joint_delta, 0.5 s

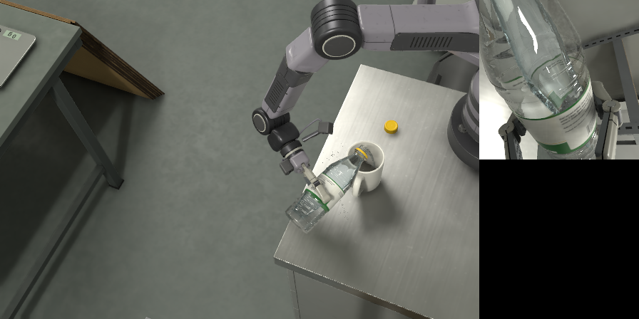R joints 48 74 84 58 84 -65, 390 -178 101, 32 90 -29, 20 23 95, 58. Camera 825 152 1230, -31 -40 -86, -64 76 -12

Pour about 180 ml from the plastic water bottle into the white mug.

R501497504505502482495
